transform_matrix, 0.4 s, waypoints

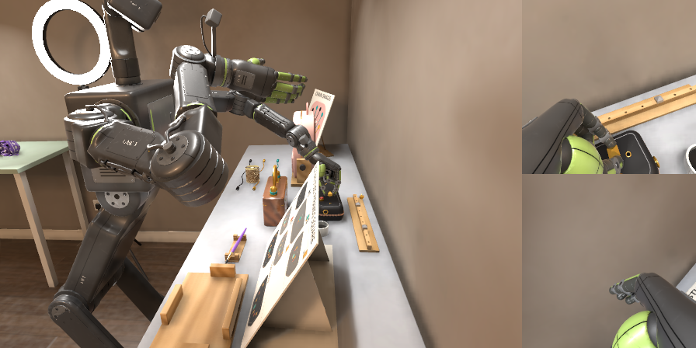R 412 -19 508, 45 89 -2, 82 -43 -38, 96, tips 15 -12 123, 21 106 124, 4 106 125, -13 107 122, -28 104 102. L 545 250 88, 2 -39 -92, -100 -4 -1, 3, tips 15 -33 124, 16 -58 125, 7 -44 63, -10 -42 56, -22 -41 51. Base. Camera 476 -870 577, -14 93 -35, 99 13 -5
right matrix: 0.346 0.821 0.454 0.412 -0.160 -0.425 0.891 -0.019 0.924 -0.381 -0.016 0.508; gripper: 0.096; thumb: 0.015 -0.012 0.123; index: 0.021 0.106 0.124; middle: 0.004 0.106 0.125; ring: -0.013 0.107 0.122; little: -0.028 0.104 0.102
left matrix: 0.039 -0.999 0.024 0.545 -0.922 -0.045 -0.386 0.250 0.386 -0.007 -0.922 0.088; gripper: 0.003; thumb: 0.015 -0.033 0.124; index: 0.016 -0.058 0.125; middle: 0.007 -0.044 0.063; ring: -0.010 -0.042 0.056; little: -0.022 -0.041 0.051
base: 0.000 0.000 0.000

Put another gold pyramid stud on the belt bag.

right matrix: 0.346 0.821 0.454 0.412 -0.161 -0.425 0.891 -0.020 0.924 -0.381 -0.015 0.508
left matrix: 0.038 -0.999 0.022 0.545 -0.922 -0.044 -0.386 0.249 0.386 -0.005 -0.922 0.087; gripper: 0.000; thumb: 0.016 -0.044 0.121; index: 0.018 -0.049 0.122; middle: 0.007 -0.045 0.063; little: -0.021 -0.041 0.051
